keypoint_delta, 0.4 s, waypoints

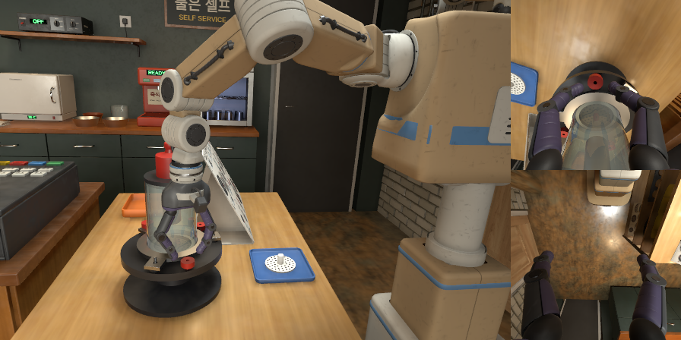R 588 6 1127, 0 100 0, -99 0 -13, 126, tips 0 -74 146, 0 74 147. L -121 338 593, 0 100 0, -85 0 -53, 38, tips 0 27 146, 0 -27 147. Base. Camera 480, 1 27 96, 100 -4 0

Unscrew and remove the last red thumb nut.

R500500500499500501499500501 L470480490488500519512500481t500501500i500500500 B500500500
